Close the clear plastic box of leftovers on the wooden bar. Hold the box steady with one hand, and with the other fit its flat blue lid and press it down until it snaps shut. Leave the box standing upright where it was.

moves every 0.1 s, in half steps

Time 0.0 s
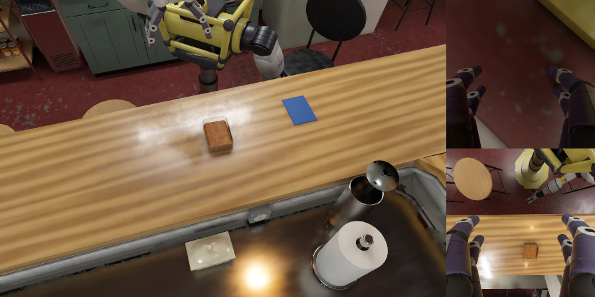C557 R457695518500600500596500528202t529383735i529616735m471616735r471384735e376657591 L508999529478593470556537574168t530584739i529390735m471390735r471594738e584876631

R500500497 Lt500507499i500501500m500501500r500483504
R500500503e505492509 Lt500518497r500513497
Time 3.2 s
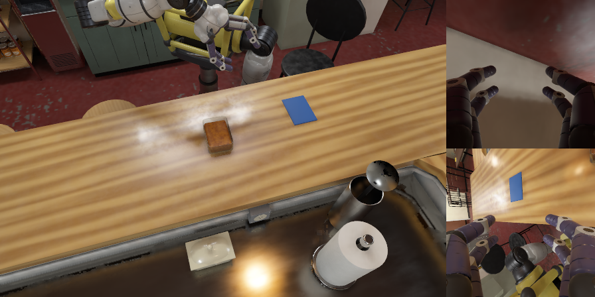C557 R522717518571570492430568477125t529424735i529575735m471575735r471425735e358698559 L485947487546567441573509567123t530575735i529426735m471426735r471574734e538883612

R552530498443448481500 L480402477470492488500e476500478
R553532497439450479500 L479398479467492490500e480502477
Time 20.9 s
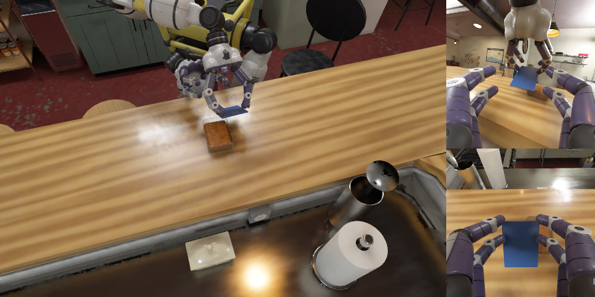C557 R509732453523565427404501471075t529450734i529550735m471555736r471445736e384679566 L489747500559473424420486442123t530575735i529425735m471425735r471574734e503868548

R449504418498512501500m500488498r500513498e504514489 L520494437521518511500
R457504435m500487498 L512498440523520507500
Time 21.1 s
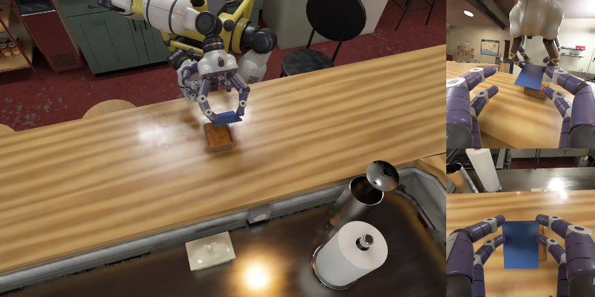C557 R504732445520565427403500474075t529450734i529550735m471555736r471445735e385681565 L491746493556482419417487446124t530575735i529425735m471425735r471574734e499866549

R468506452m500486497r500514497 L504504444526522505500e461484512
R480504470m500485497r500515497 L500508447528524504500e464478495
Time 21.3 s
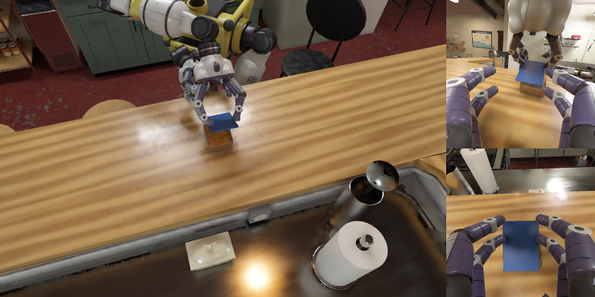C557 R501732440520565427403500474075t529450734i529550735m471555736r471445735e384683563 L491747486550492414413491451124t530575735i529425735m471425735r471574734e495864550

R491502485m500484497r500516497 L496510452527524502500e462476497
Rr500517497 L494510459524522502500e464480503
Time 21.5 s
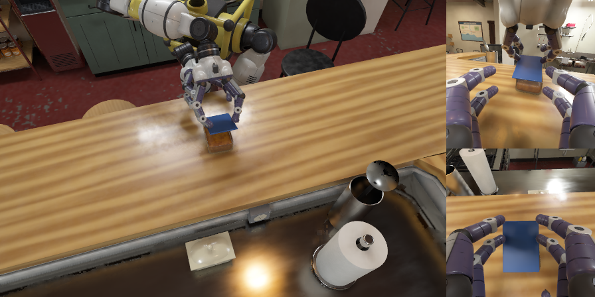C557 R500733439520565426403500474075t529450734i529550735m471555736r471445735e383684563 L490749481542501409410495458124t530575735i529425735m471425735r471574734e490861550

R499500498m500483496r500518496 L493512468520520500500e476480488
Rm500482496r500519496 L494510476514516499500e489482473
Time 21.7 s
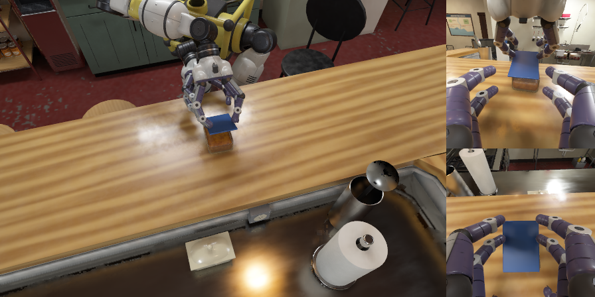C557 R500732439519564426403500475075t529450734i529550735m471555735r471445735e384683563 L490750478537507407407498463124t530575735i529425735m471425735r471574734e487859549

Rm500481496 L497508482513512500500e492484471
Rm500480496r500520496 L497506490508508501500e493488485
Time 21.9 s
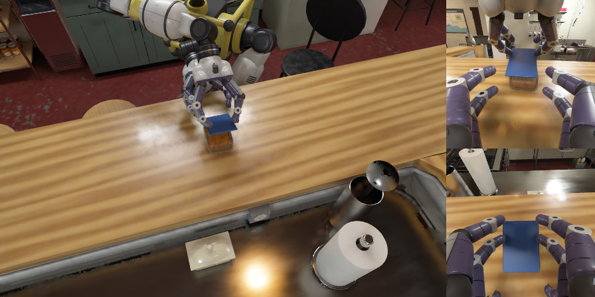C557 R500733439519564426403500475075t529450734i529550735m471555735r471445735e384684563 L489751476533510406406500467124t530575735i529425735m471425735r471574734e487857545

Rm500479495r500521495 L498502494506504501500
Rm500478495r500522495 L500502497503502500500
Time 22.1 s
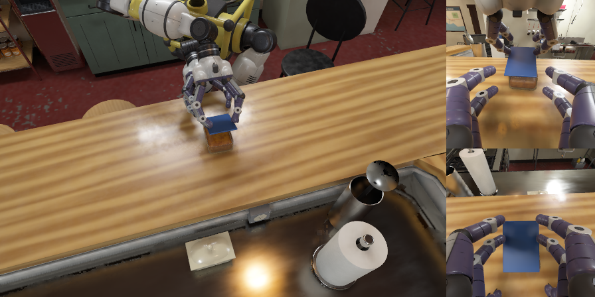C557 R500732439519564426403500475075t529450734i529550735m471556735r471445735e384683563 L489751475532512406405500468124t530575735i529425735m471425735r471574734e486857545

Rm500477495
Rr500523495
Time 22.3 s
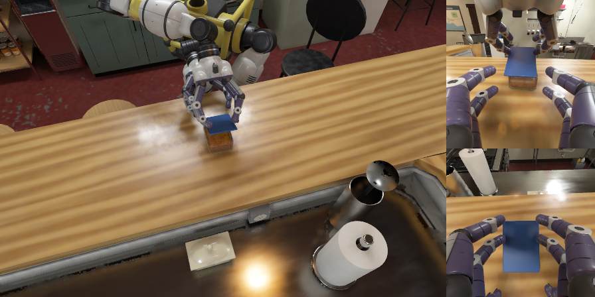C557 R500733439519564426403500475075t529450734i529550735m471555735r471445735e384683563 L489752475532512406405500468124t530575735i529425735m471425735r471574734e486856545

Rm500475494r500524494
Rr500525494
R500502500m500474494r500526494
R494506499500502500500m500473494
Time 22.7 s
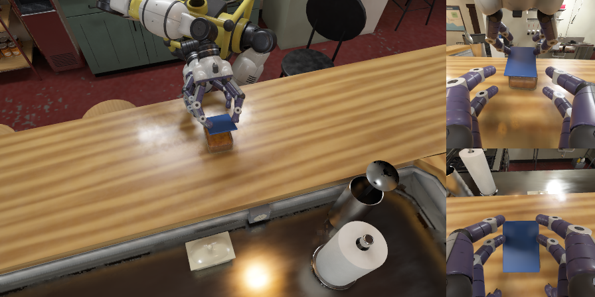C557 R500733439519564426403500475075t529450734i529550735m471555735r471445735e384683563 L489752475532512406405500468124t530575735i529425735m471425735r471574734e486857545

R492512499m500472493r500527493
R491516495500502500500m500471493r500528493
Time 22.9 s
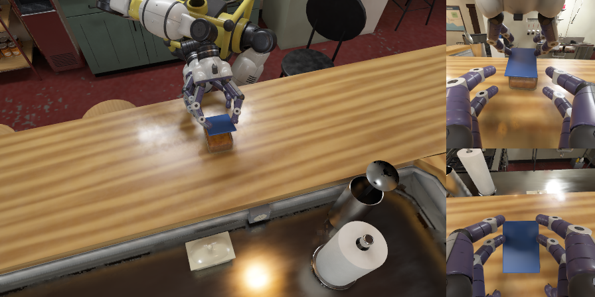C557 R499734438519564425403500476075t529450734i529550735m471555735r471445735e383684563 L489752475532512406405500468124t530575735i529425735m471425735r471574734e486857545

R491520492500502500500r500529493 L499502498
R494522489500502500500m500470492r500530492 L503506490
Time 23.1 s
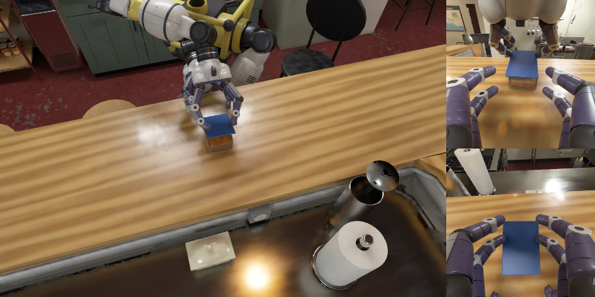C557 R498736438518564425403500477075t529450734i529550735m471555735r471445735e383684562 L489752475532512406405500468124t530575735i529425735m471425735r471574734e486857545

R495524491m500469492r500531492 L505510481500502500500
R498524491m500468492 L508512468500504500500
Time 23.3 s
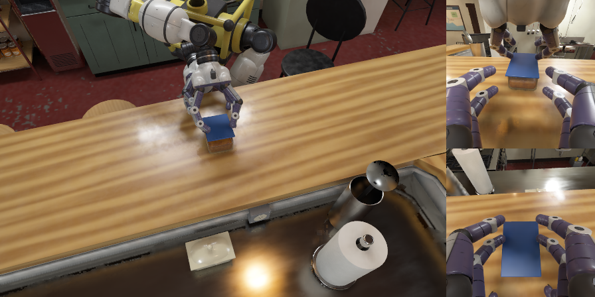C557 R498739437518564425403500477075t529450734i529550735m471555735r471445735e383685562 L489753473532512406405500468124t530575735i529425735m471425735r471574734e487858545

R501520494m500467492r500532492 L509512460500506500500
R500516497m500466491r500533491 L512510453500506500500e534512482
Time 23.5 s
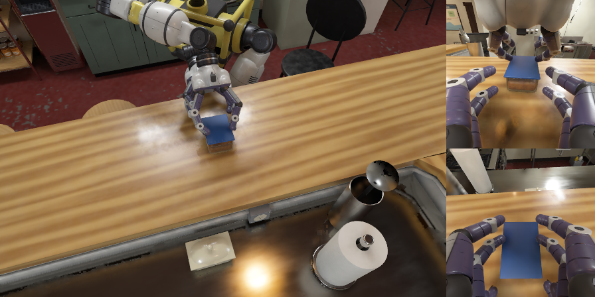C557 R498741436518564425403500477075t529450734i529550735m471555735r471445735e383686561 L490754469530513405405500470124t530575735i529425735m471425735r471574734e490859544

R502512499r500534491 L512508450500506500500
R502508499m500465491r500535491 L511504456
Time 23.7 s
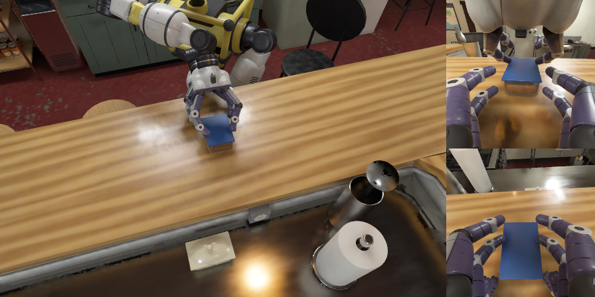C557 R498742436518564425403500477075t529450734i529550735m471555735r471445735e383687561 L492755463528513405404500471124t530575735i529425735m471425735r471574734e493859542

R500504500m500464490r500536490 L508502468499504498500
Rm500463490 L504500482
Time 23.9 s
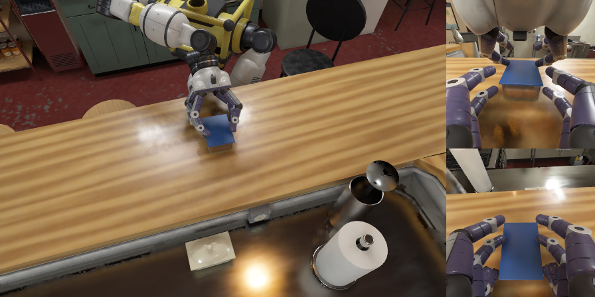C557 R498743436518564425403500477075t529450734i529550735m471555735r471445735e383687561 L493755459527513405404500472124t530575735i529425735m471425735r471574734e495860541

Rr500537490 L501500492
Rm500462489r500538489 L500500497
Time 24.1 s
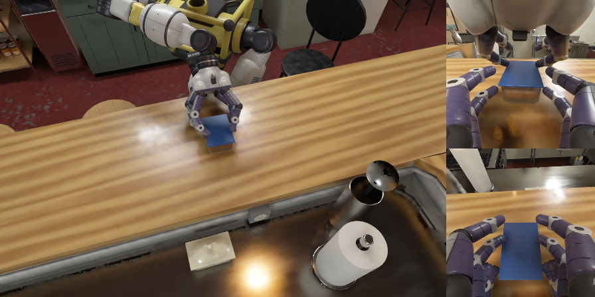C557 R498743436518564425403500477075t529450734i529550735m471555735r471445735e383687561 L493755458527513404404500473124t530575735i529425735m471425735r471574734e495860540

Rm500461489r500539489
Rm500460489
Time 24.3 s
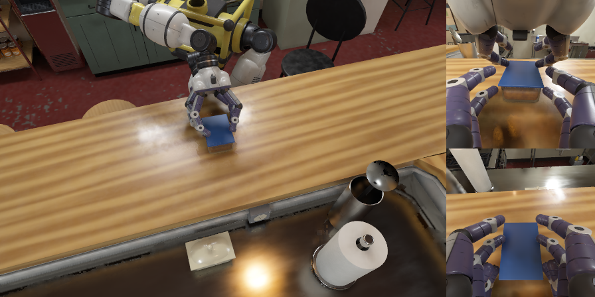C557 R498743436518564425403500477075t529450734i529550735m471555735r471445735e383687561 L493755458527512404404500473124t530575735i529425735m471425735r471574734e495860540

Rm500459488r500540488
Rr500541488 Lt500492500i500508500m500508500r500491500
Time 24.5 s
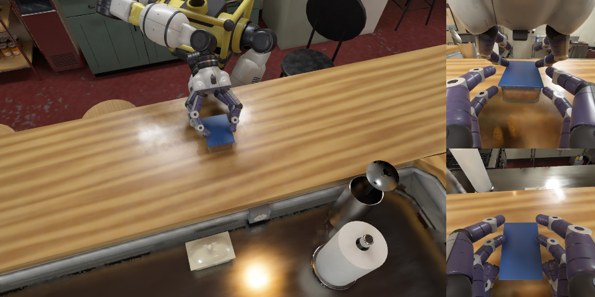C557 R498743436518564425403500477075t529450734i529550735m471555735r471445735e383687561 L493755458527512404404500473123t530574735i529425735m471425735r471574734e496860540

Rm500458488r500542488 Lt500488500i500512500m500512500r500488500
R498502501m500457487 L497500500t500488500i500512500m500512500r500488500
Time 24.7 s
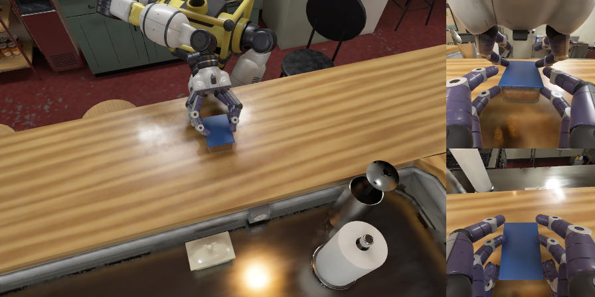C557 R498743436518564425403500477075t529450734i529550735m471555735r471445735e383687561 L493755458527512404404500473106t530565735i529434735m471434735r471566734e496860540

Rm500456487r500543487 Lt500499500i500501500m500501500r500498500
Rr500544487 Lt500494499i500511499m500511499r500488499
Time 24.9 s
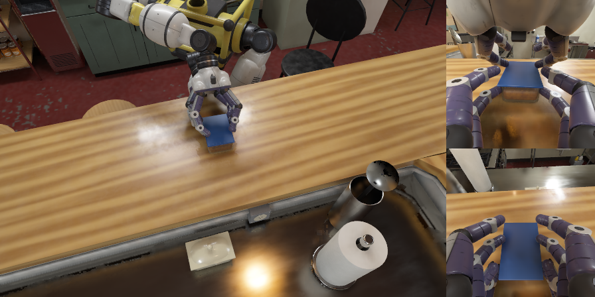C557 R498743436518564425403500477075t529450734i529550735m471555735r471445735e383687561 L493755458527512404404500473102t530564735i529436735m471435735r471565735e495860540

Rm500455486r500545486 Lt500483497i500526496m500527496r500472496
Rm500454486r500546486 Lt500471494i500542490m500543490r500456490
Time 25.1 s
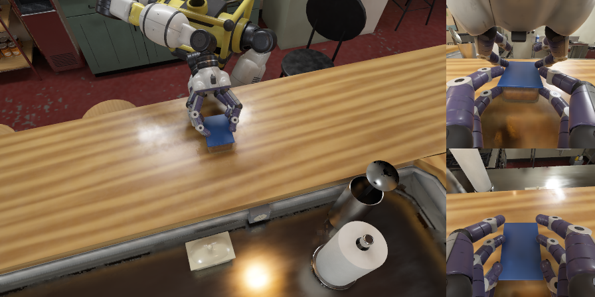C557 R498743436518564425403500477075t529450734i529550735m471555735r471445735e383687561 L493755458527512404404500473072t530551733i529453732m471438735r471563734e495860540

R500502500 Lt500504501i500494501m500502500r500496500
Rm500453485r500547485 Lt500513503i500481504m500504500r500495500
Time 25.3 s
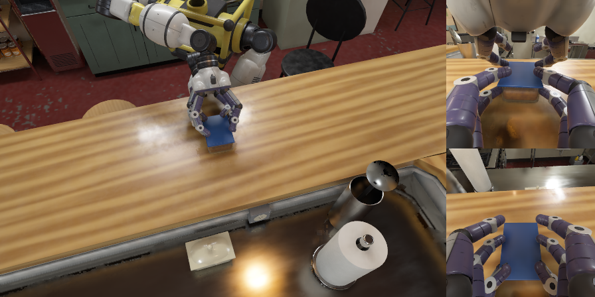C557 R498743436518564425403500477075t529450734i529550735m471555735r471445735e383687561 L493755458527512404404500473067t530550733i529457732m471437735r471563734e496860540

R500504500 Lm500505500r500494500
R500506500m500452485r500548485 Lm500507500r500492500
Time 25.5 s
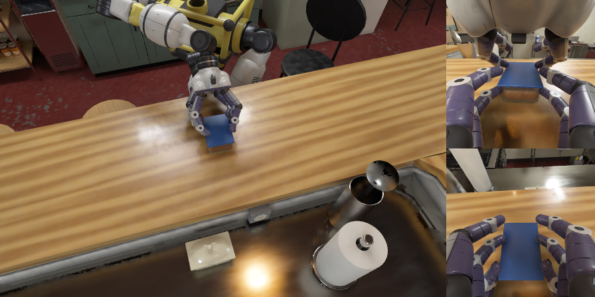C557 R498744436518564425403500477075t529450734i529550735m471555735r471445735e383687561 L493755458527512404404500473089t530558735i529443735m471437735r471563735e496860540

R500508500m500451485r500549485 Lm500508500r500491500
R500512500 Lm500509500r500490500
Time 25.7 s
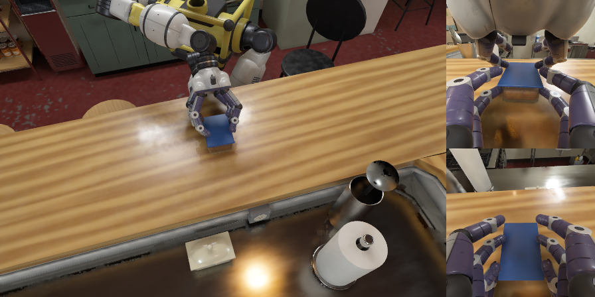C557 R498744436518564425403500477075t529450734i529550735m471555735r471445735e382687560 L493755458527512404404500473090t530559735i529442735m471437735r471563735e495860540

R502516499m500450485 Lm500510499r500489499
R502522499m500450484r500550484 Lm500511499r500488499
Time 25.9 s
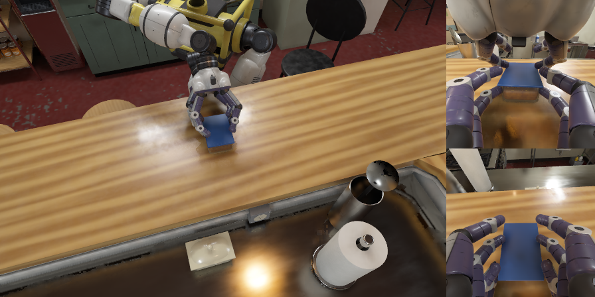C557 R498744436518564425403500477075t529450734i529550735m471555735r471445735e382687560 L493755458527512404404500473091t530559735i529442735m471437735r471563735e496860541

R500526497m500449484r500551484 Lr500487499
R500528497 Lm500512499
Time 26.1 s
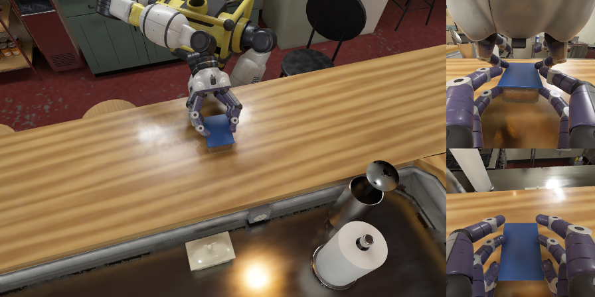C557 R498744436518563425403500477075t529450734i529550735m471555735r471445735e382687560 L493755458527512404404500473091t530559735i529442735m471437735r471563735e496860541

R500530497m500448484r500552484 Lm500513499r500486499
R500528497 Lm500514498r500485498
Lm500514498r500484498
Lm500515498r500483498
Lm500516498r500482498
Lr500481498
